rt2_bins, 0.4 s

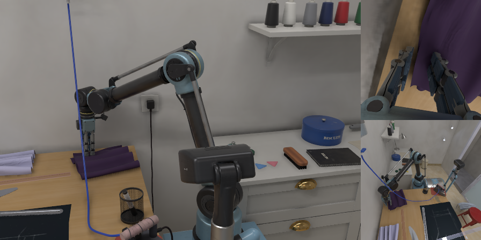R 734 470 832, -1 5 -100, -98 -19 0, 36. Camera -948 436 1636, 90 -21 -37, -22 -97 1

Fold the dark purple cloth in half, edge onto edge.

0 128 128 126 128 128 128 255
